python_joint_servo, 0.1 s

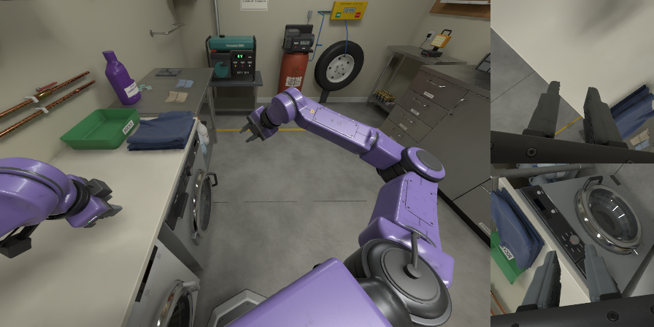R joints 88 71 108 112 64 76 84, 577 -260 168, 59 30 -75, -67 -33 -67, 30. L joints 99 60 104 129 -61 -115 40, 462 181 166, 46 0 -89, 81 40 42, 30. Torso joints 694. Base. Head -26 46. Camera 123 -35 533, 63 -30 -72, -43 -90 0
right.servo_j([1.527, 1.245, 1.887, 1.949, 1.112, 1.325, 1.465])
right.gripper.move(0.030)
left.servo_j([1.725, 1.039, 1.809, 2.251, -1.067, -1.999, 0.692])
left.gripper.move(0.030)
torso.move(0.694)
base.move(0.000, 0.000, 0.000)
head.move(-0.449, 0.799)

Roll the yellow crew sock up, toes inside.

right.servo_j([1.528, 1.247, 1.887, 1.951, 1.111, 1.325, 1.466])
left.servo_j([1.726, 1.040, 1.809, 2.254, -1.065, -2.000, 0.694])
base.move(0.000, 0.000, 0.121)
